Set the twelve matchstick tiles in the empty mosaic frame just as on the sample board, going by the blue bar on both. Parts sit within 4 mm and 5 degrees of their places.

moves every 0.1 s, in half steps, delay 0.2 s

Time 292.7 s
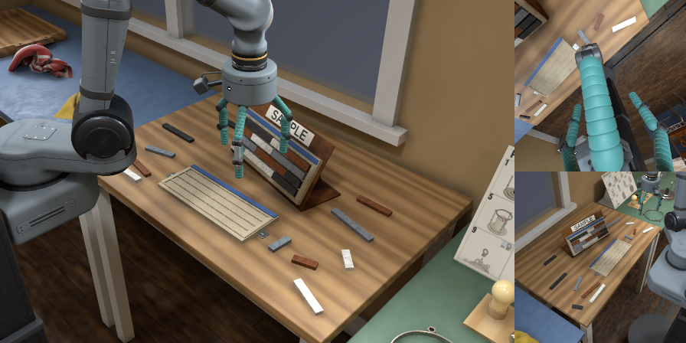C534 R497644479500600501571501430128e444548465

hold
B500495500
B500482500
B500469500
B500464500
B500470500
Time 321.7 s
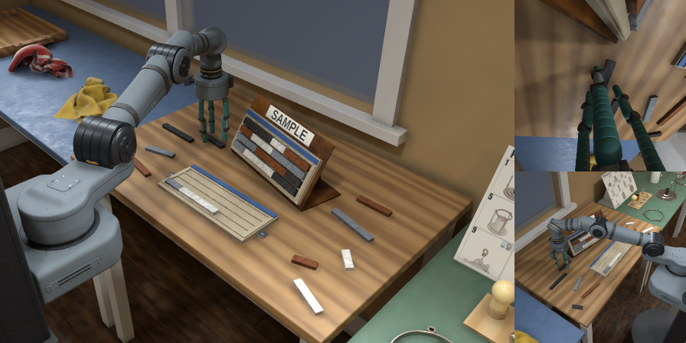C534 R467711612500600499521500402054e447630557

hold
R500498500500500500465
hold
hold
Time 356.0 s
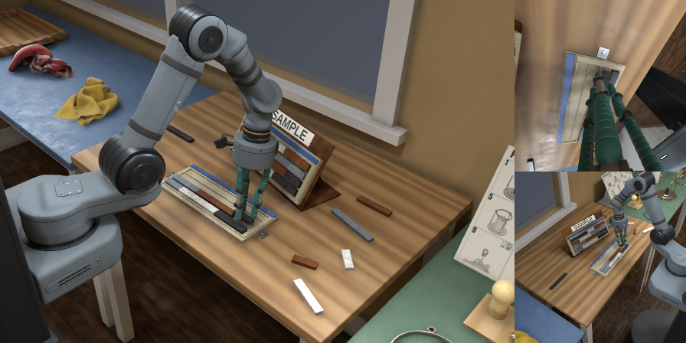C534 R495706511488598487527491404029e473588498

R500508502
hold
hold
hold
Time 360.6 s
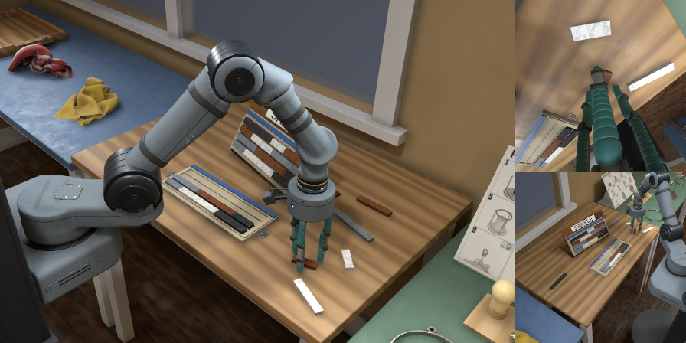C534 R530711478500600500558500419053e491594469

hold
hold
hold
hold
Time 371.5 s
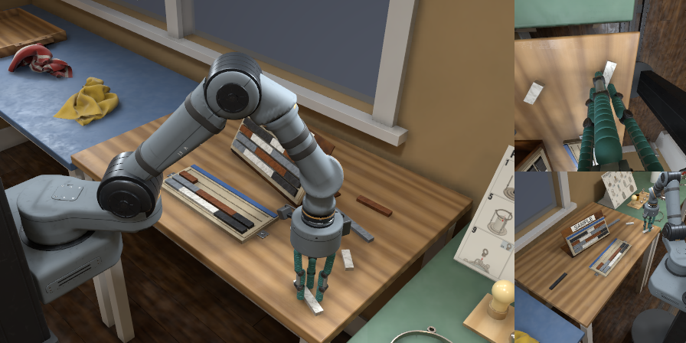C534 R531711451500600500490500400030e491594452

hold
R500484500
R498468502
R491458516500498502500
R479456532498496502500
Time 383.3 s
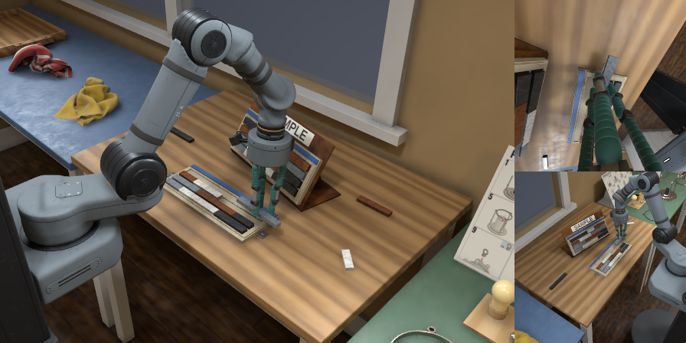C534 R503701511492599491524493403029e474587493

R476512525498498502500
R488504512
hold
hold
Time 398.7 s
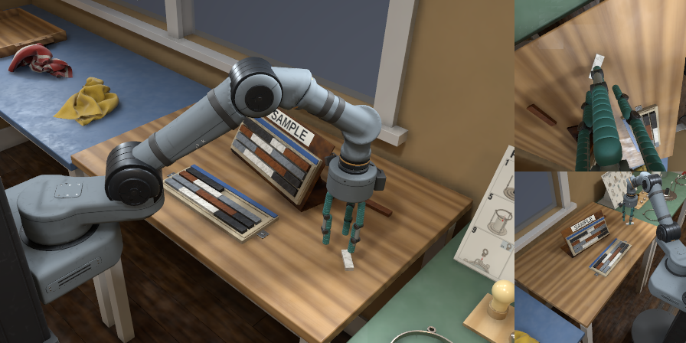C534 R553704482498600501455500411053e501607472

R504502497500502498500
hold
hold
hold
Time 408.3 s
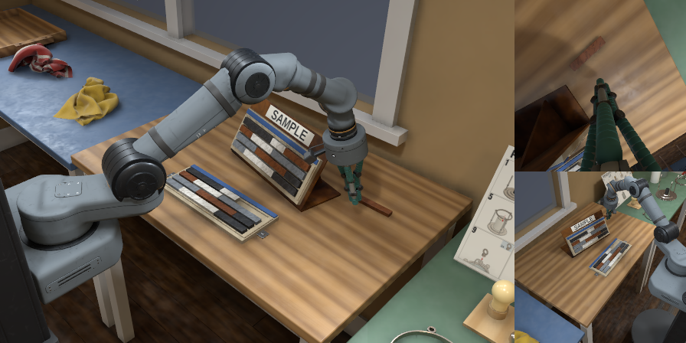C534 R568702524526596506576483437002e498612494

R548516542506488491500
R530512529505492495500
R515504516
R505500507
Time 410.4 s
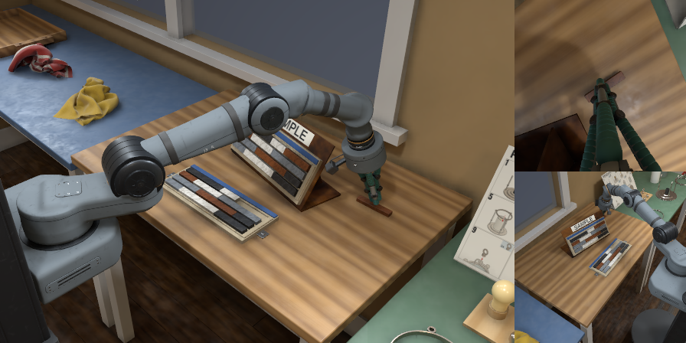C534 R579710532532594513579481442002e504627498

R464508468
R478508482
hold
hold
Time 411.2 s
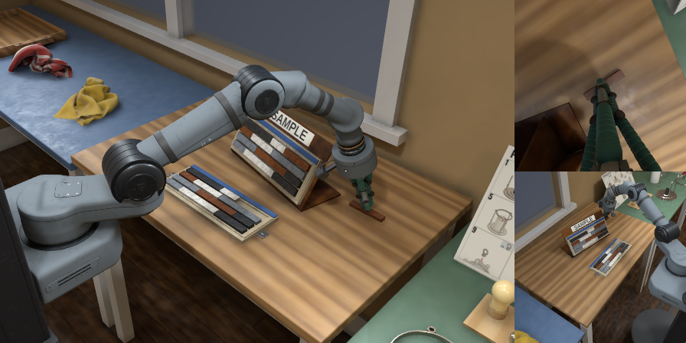C534 R573710526532594513579481442002e501616493

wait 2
R500504500
R495504497
R488504490
R476506480
R466506472
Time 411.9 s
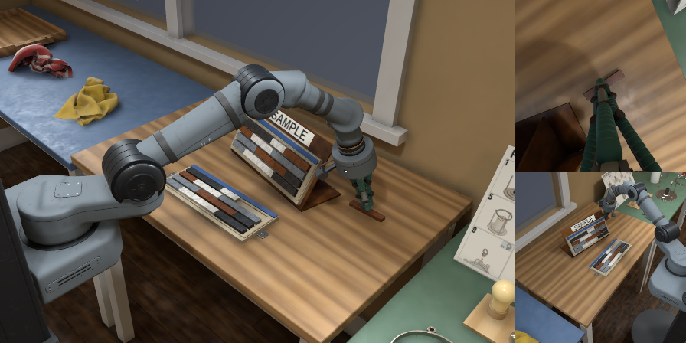C534 R572710526532594513579481442002e500615493

R459504463
R452504458
R454504460
R459504467
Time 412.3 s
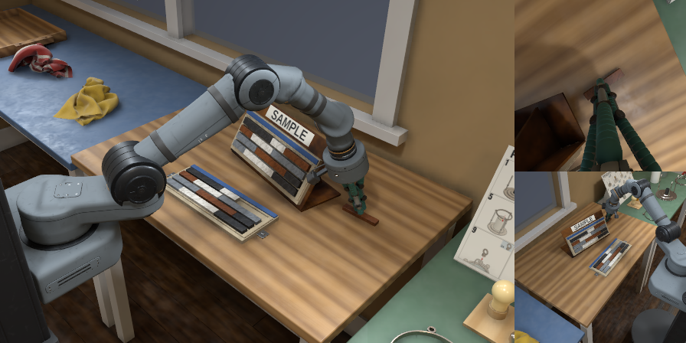C534 R566710521533593513579480442002e497609489

R471504475
R481504483
R490504492
hold
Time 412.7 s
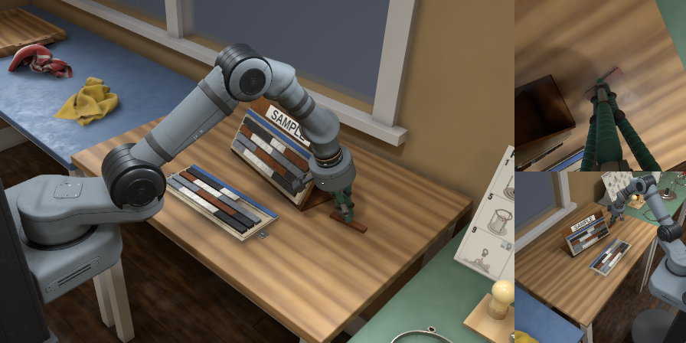C534 R558710513533594513579481442002e493601484

hold
R500488498500500500510
R500472498500500500540
R502458500498506502540
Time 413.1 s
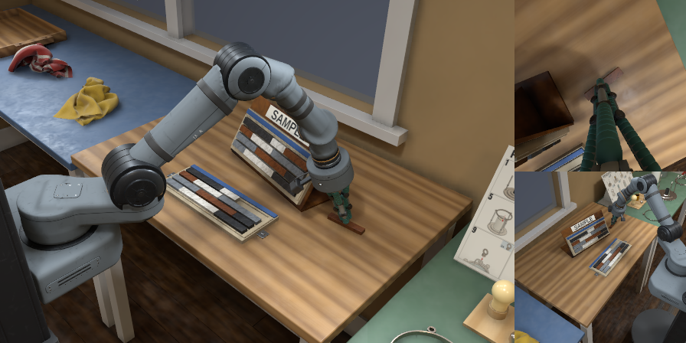C534 R557710512532594513579481442002e493601484

R502456500497512507540
R502472500497520509540
R504490499496526511540
R506500499497530515540
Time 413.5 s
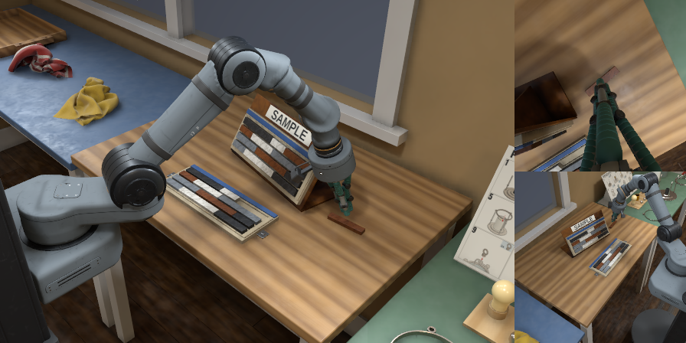C534 R557701512530595510576483437002e491598485

R506502501497532517540
R504502501497534517538
R504502501499534516500
R504502501501534516500
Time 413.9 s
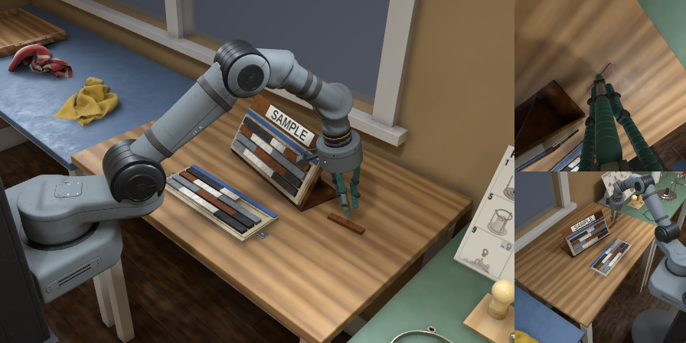C534 R558701512521598503563489423025e494602488

R504504499501532516500
R502512500501530514500
R502518502502526512500
R500518502502518510500
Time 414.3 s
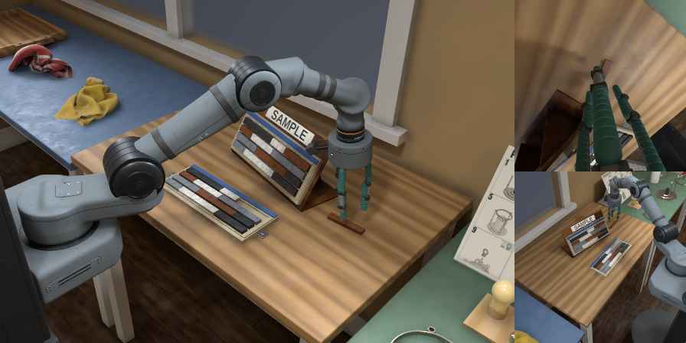C534 R559701512507600499540497408054e501615492

R502512500501512506500
R502506500
R500502500
hold
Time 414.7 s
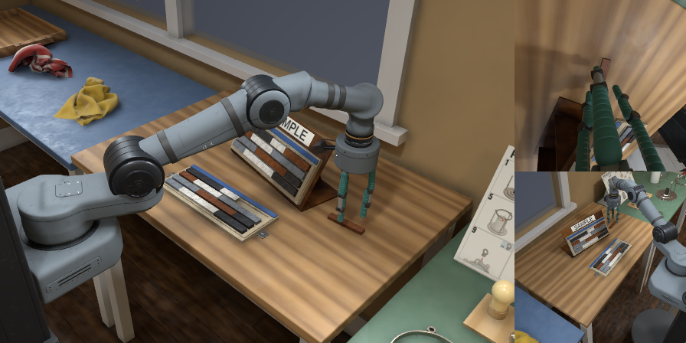C534 R559705513500600500528500404054e504622492

hold
hold
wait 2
R498510502500492500500
R499522504500484502500
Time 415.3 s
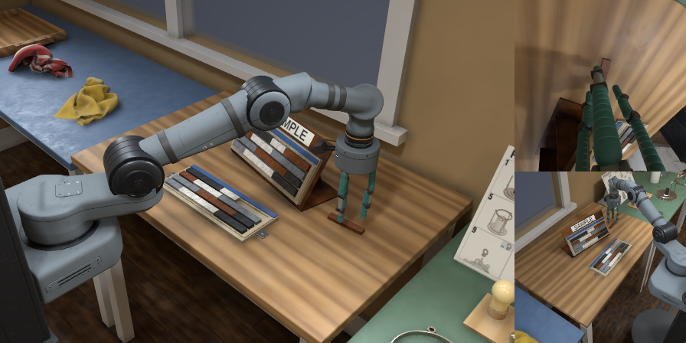C534 R559705513500600500528500404054e504622492

R499526504
R500524502
R500516500
R500510500
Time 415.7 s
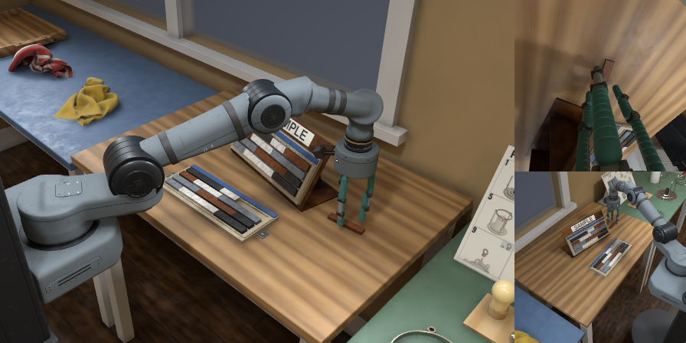C534 R559709513499600500535500406054e505624493

hold
R500502500
hold
R500500500500498500465
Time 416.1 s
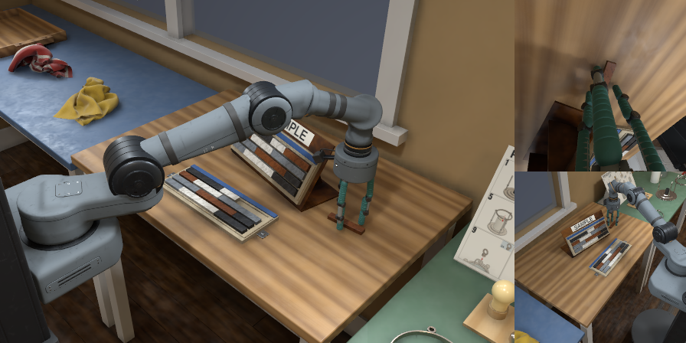C534 R559711513499600500535500406054e505625493

R500500500
hold
hold
hold
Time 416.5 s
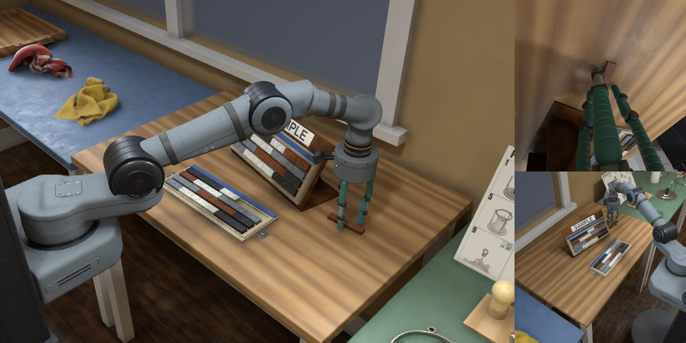C534 R559711513499600500535500407041e505625493

hold
hold
hold
hold
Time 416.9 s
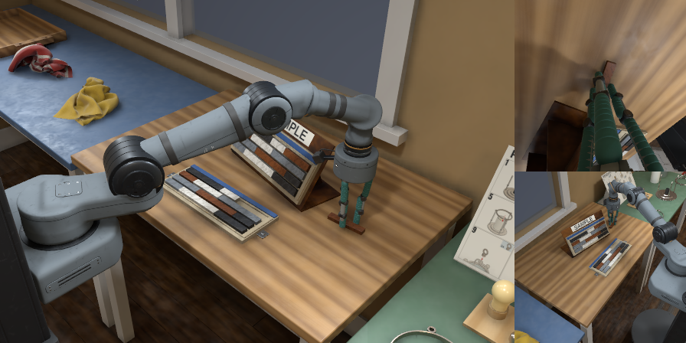C534 R559711513499600500535500406030e505625493

hold
R500484500
R498468498
R482456491500502500500
R463454484498502500500
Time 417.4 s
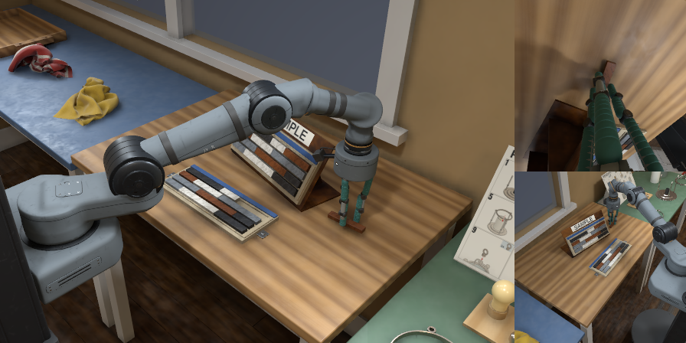C534 R558708513500600500535500406029e504623492

R440468480496502503500
R419486480495504507500
R403496483493504507500
R393498491491504508500
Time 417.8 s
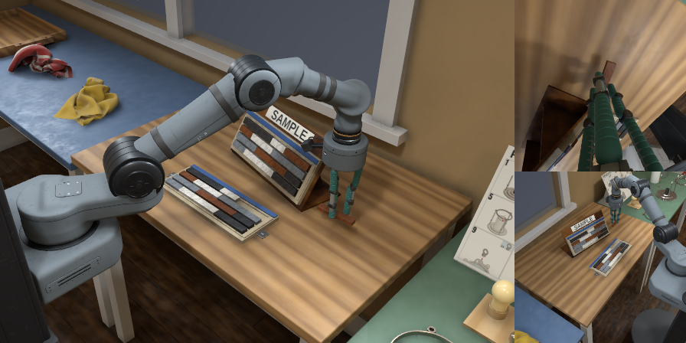C534 R546701509499600498533499406029e496606490

R389498504491504508500
R391500518494504509500
R396502531494504509500
R402506542492504510500
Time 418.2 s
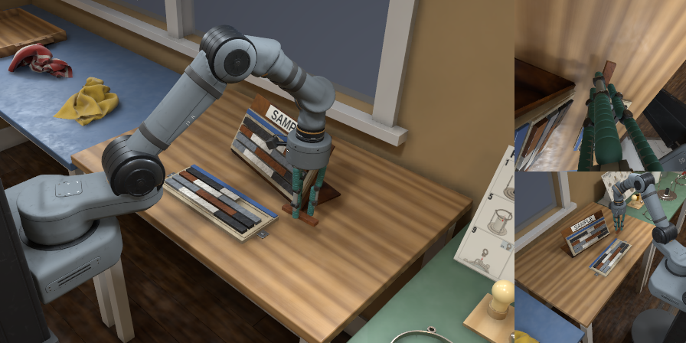C534 R523701510495600493530495405029e484593492

R415512548493504507500
R431516547495504505500
R452516537497502505500
R470512526499502504500
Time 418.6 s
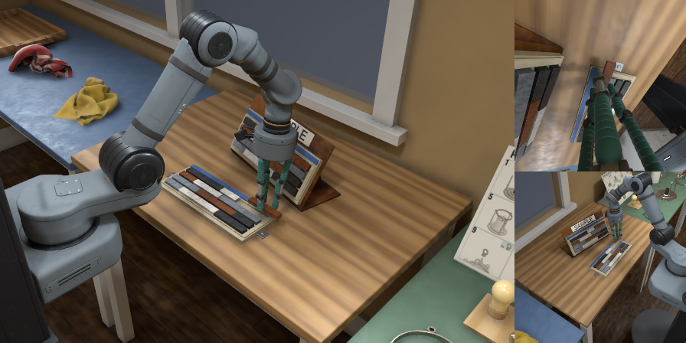C534 R504703519490599489527492404029e476591501

R486506513
hold
hold
hold
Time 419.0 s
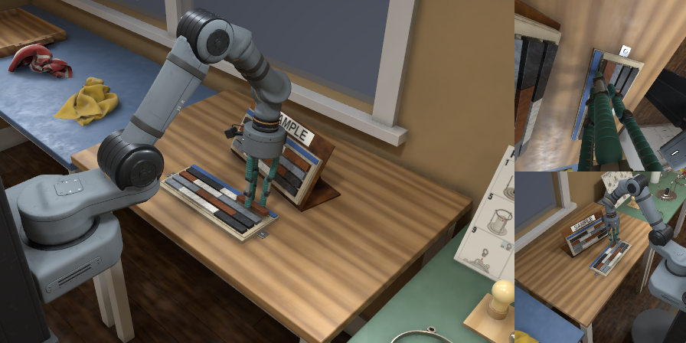C534 R500705523488599488527492404029e475592504

hold
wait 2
R498504502
R497508507
R497510505
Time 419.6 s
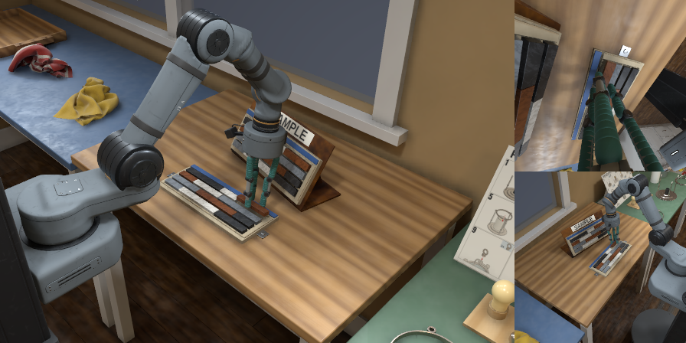C534 R500705523488599488527492404029e475592505

R498510502500498500500
R500508500
R500504502
hold
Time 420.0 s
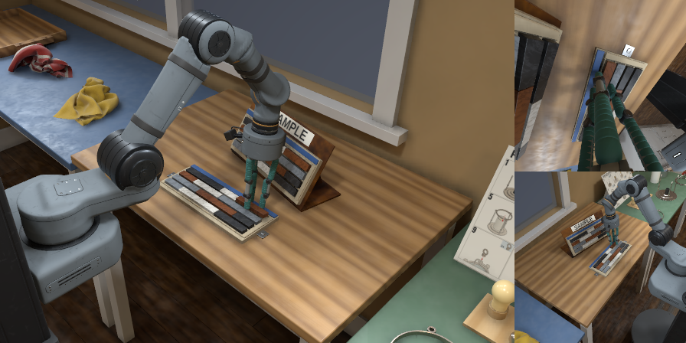C534 R500707523488599488528492404029e475593506

R500500500
hold
hold
R500500500500500500510
hold
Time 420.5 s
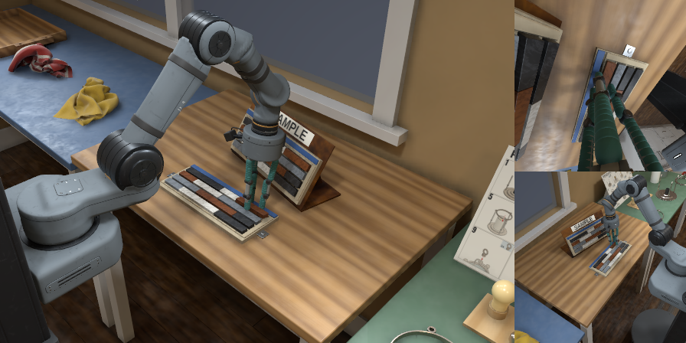C534 R500707524488599488528492404029e476593506

hold
R500500500
hold
hold
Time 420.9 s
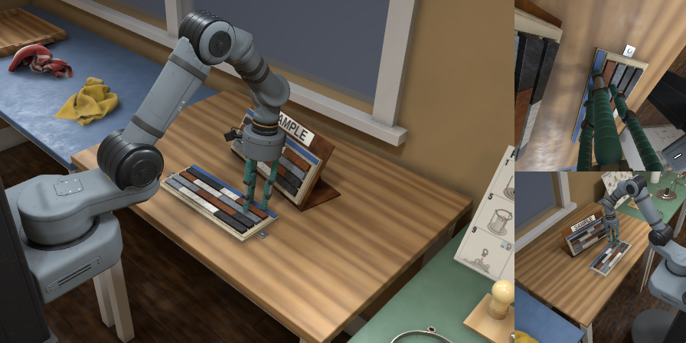C534 R500707524488599488528492404039e476593506

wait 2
R500486500500500500512
R498468500500500500538
R491446504503500495500
R481430508507500493540e453458464
R473422509509500492540
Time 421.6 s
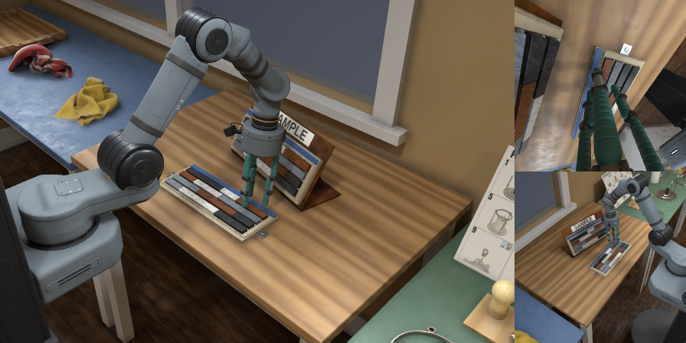C534 R499703524489599489527492404051e474591505

R472422511508500490540
R472432513508500490540
R474446511507500493540
R481462508506500497538
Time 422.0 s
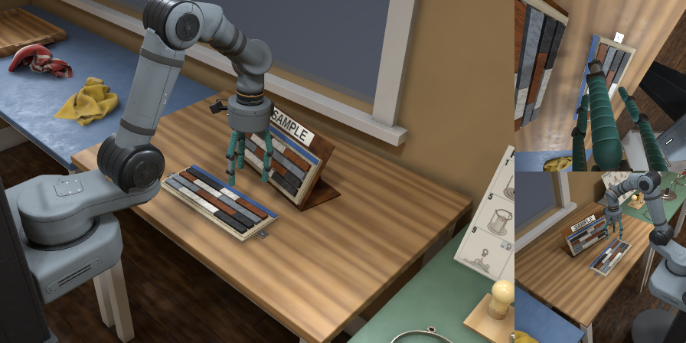C534 R493684526498600497527497404090e458580494

R487476506504500497500
R494490503502500500500
hold
hold
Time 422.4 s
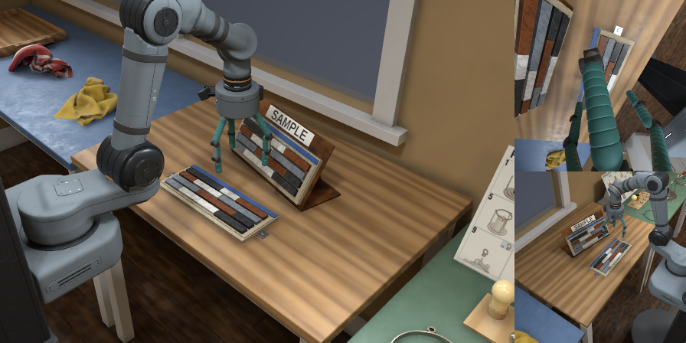C534 R490678528501600500527500404121e452577490

R500500500
hold
hold
hold
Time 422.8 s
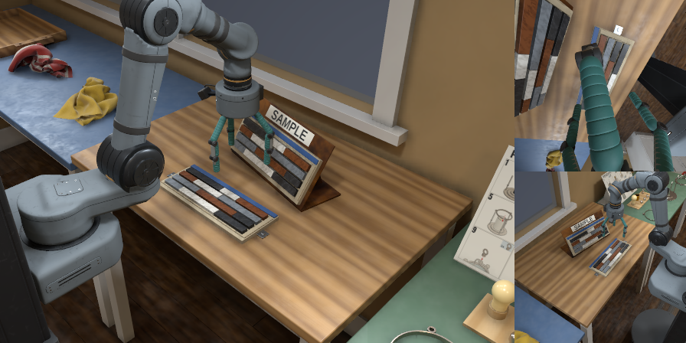C534 R490678528500600500527500404128e452577490

hold
hold
hold
hold
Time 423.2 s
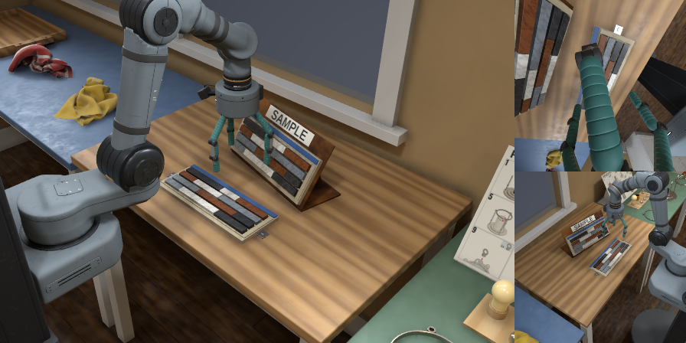C534 R489678528500600500527500404128e452577490

hold
hold
hold
hold
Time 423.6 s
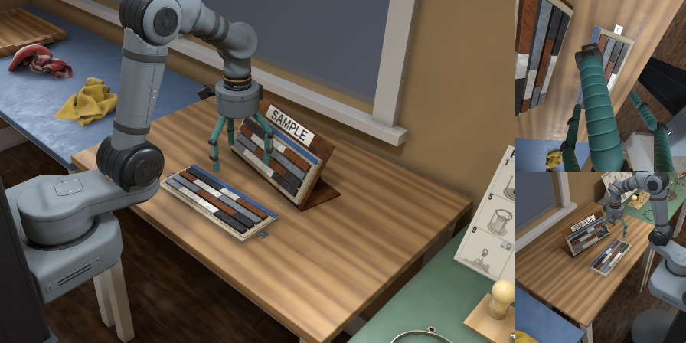C534 R489678528500600500527500404128e452577490

done
